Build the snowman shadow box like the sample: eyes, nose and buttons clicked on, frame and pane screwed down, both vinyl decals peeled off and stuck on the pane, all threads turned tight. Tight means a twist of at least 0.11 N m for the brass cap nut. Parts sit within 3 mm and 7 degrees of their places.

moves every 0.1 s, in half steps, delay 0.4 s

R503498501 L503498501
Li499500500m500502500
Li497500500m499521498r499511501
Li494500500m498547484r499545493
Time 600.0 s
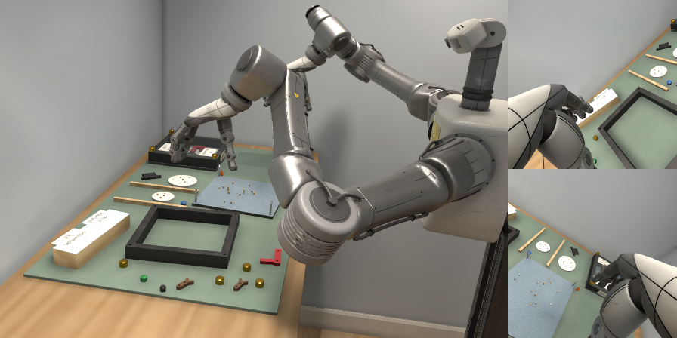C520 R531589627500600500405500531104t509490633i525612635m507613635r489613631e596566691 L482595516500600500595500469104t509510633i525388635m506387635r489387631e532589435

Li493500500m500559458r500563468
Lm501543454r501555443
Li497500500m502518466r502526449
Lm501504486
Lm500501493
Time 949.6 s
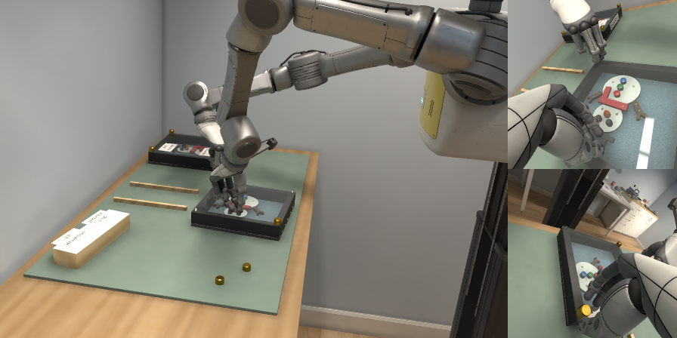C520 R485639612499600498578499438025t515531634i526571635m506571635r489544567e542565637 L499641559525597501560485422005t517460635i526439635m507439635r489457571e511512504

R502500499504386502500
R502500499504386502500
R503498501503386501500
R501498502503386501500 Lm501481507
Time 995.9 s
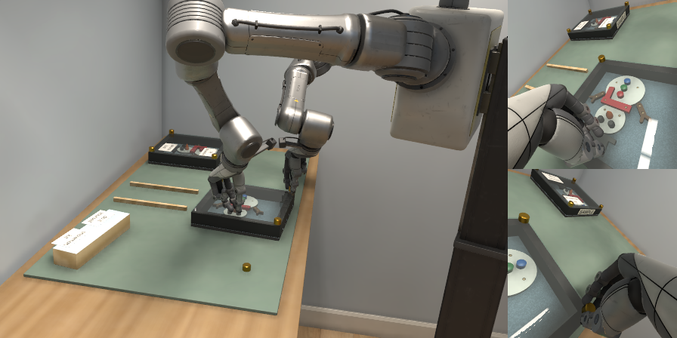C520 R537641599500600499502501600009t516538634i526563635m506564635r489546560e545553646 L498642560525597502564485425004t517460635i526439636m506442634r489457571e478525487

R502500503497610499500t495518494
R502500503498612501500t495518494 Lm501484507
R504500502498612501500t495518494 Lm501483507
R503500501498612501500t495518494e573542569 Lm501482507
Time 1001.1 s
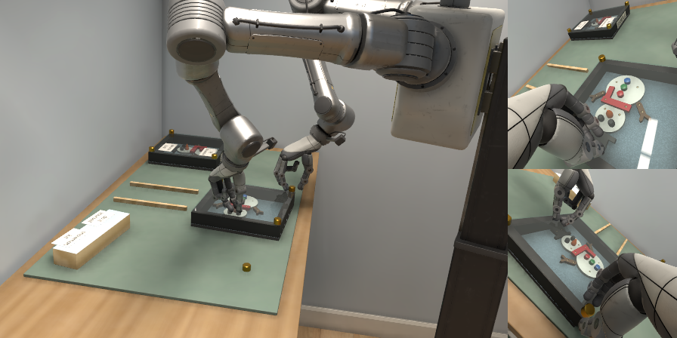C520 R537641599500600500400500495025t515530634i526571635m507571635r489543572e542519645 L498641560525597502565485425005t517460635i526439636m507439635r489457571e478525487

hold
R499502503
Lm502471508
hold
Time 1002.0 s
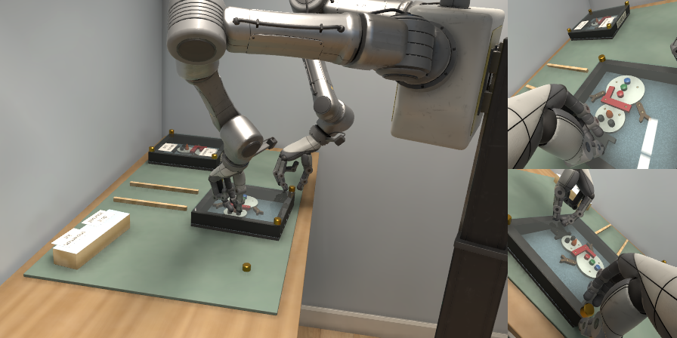C520 R537641599500600500400500496025t515530634i526571635m507571635r489543572e542520645 L498641560525597502565485425005t517460635i526439636m507439635r489457571e478524487

R502500499500514500500t501505500i500495500m500495500e503514510
R501500502500522500500t500502500i500495500m500495500 Lm503470508
R500500500500556500500t500503499i499498499m500498499
R500502500500592500500t501511496i499496498m499495497r500500498e489560477
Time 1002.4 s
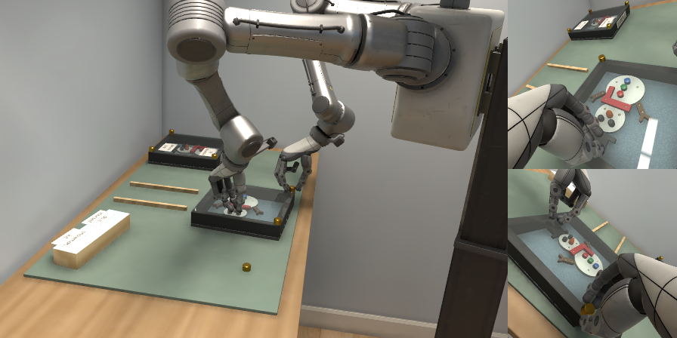C520 R537641599500600500400500502015t516535634i526566635m507566635r489543572e544524650 L498641560525597502565485425005t517460635i526439636m507439635r489457571e478524486

R502502499500610500500t502520493i498493497m499493496r500500497
R501500497500612500500t502521492i498492497m499492496r500500497e497572483
R500500500500610500500t502520493i498491497m500491496r500500497 Lm502471508
R500500500502610499500t502519493r500500497e507564492
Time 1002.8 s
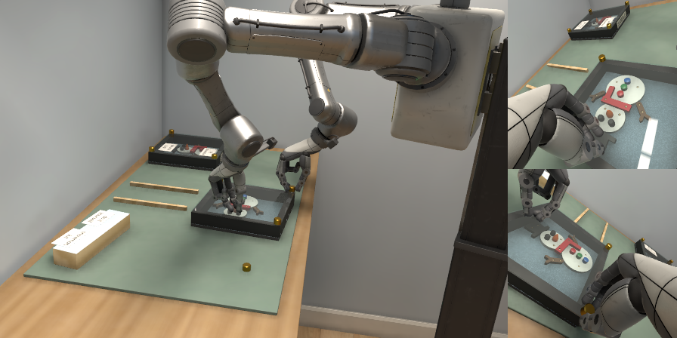C520 R537641599500600499410500543012t516536635i526564635m507564635r489543571e542532648 L498641559525597502565485425005t517460635i526439636m507439635r489457571e478524486

R500500500502612499500t501519494r500500497e500538484
R500500500500612500500t501519494r500501497e497516488
R500500500500610500500t501519494r500501497e502510499 Lm502470508
R500500500500610500500t501518493r500501497
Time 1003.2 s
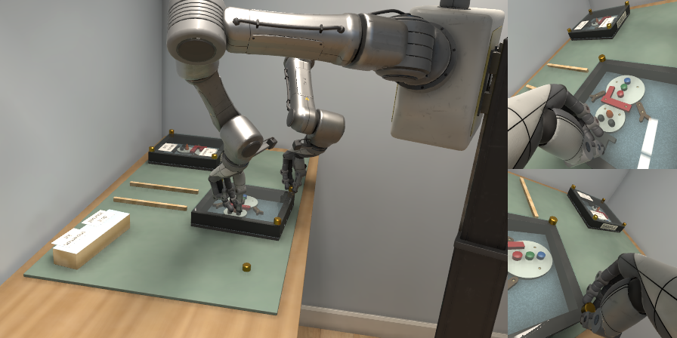C520 R537642599500600500473500596010t516538634i525564635m507564635r489543567e543547645 L498641559525597502565485425005t517460635i526439636m507439635r489457571e478524487

R498500501497610499500t501518493r500501497 Lm501470508
R499500503497610499500t501518493i498489496
R501500502500610500500t501517494r500501498
R501500502500610500500t501518494r500501499
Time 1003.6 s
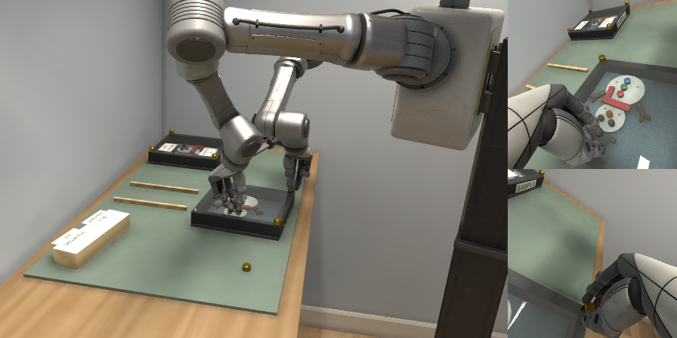C520 R537642599500600501555500584010t517538634i526565635m507564635r489544563e544552645 L498641559525597502564485425005t517460635i526439636m507439635r489457571e478524487

R501500502498608501500t501518494r500501499
R501500502498608501500t501518494
R501500502498610501500t501518494e579540568 Lm502470508
R501500502498610501500t501518493
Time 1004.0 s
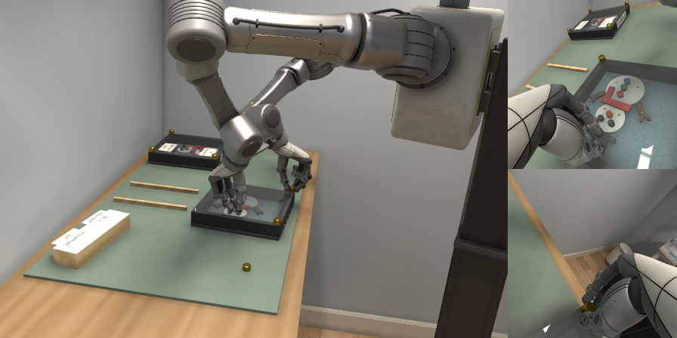C520 R536642599500600500599500514010t517538634i526564635m507564635r489546561e553561656 L498641560525597502565485425005t517460635i526439636m506439635r489457571e478524486

R501500502498610501500t501518493
R501500502500610500500t501518493 Lm503470508
R503500501500612500500t500518493
R503500501498610501500t500518493
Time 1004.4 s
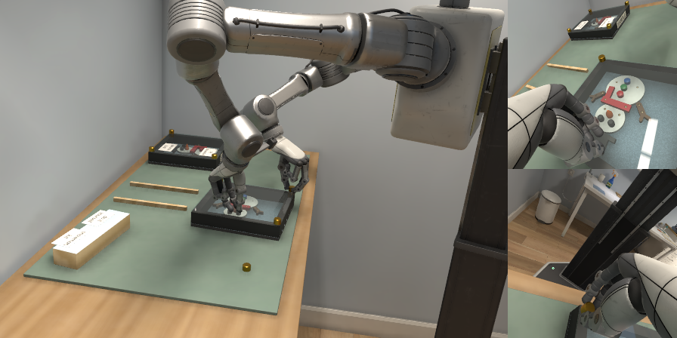C520 R536642599500600500576500435010t516538634i526564635m507563635r489546560e570569671 L498641560525597502565485425005t517460635i526439636m507439635r489457571e478524486

R501500502498606501500t500519494i498490497
R502500499498598501500t500519494e564506527
R502498499498566501500t500518494
R500498500498526501500t500519493e523514503
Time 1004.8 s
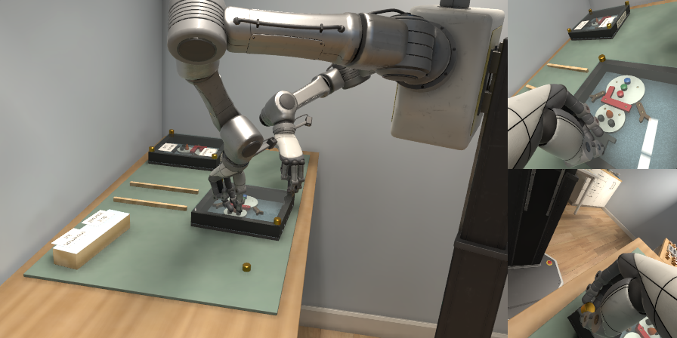C520 R537642600501600501502501400010t516538634i526564635m507563635r489546560e589570683 L498641560525597502565485425005t517460635i526439636m507439635r489457571e478524486

Rt500519493
Rt500519493
Rt500516494i498492497m500493497
R499498498500498500500t500507498i499497499m500497499
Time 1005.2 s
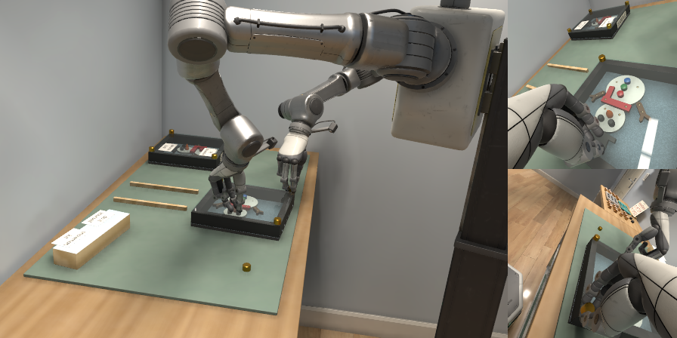C520 R537642600500600499454500411010t516538634i526564635m507563635r489546560e599571687 L498641560525597502565485425005t517460635i526439636m507438635r489457571e478524486

R500498500500492500500t500499500i500501500m500501500 Lm502471508
R500494500500460500500
R500490500500424500500i500501500
R498488501500402500500t500499500m500500499
R497488499500392500500t500498500i500502500m500502500
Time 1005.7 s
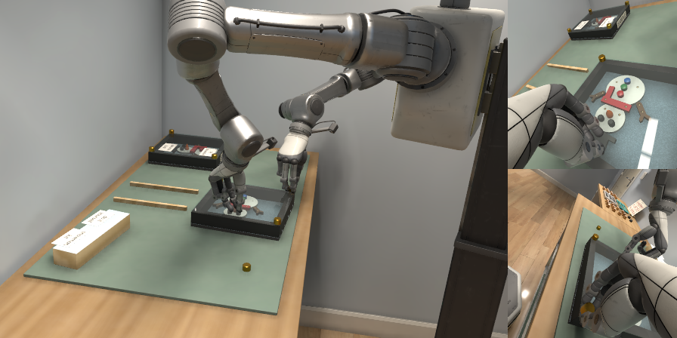C520 R537642600500600499455500411011t516537634i526564635m507563635r489546560e599572687 L498641560525597502565485425005t517460635i526439636m507438635r489457571e478524486

R499490498500388500500t499494500i500506500m500506500r500499502
R501496497502386499500r500499506
R501500497502384499500i499503500m500504500r500497507
R499498498502386499500r500498507
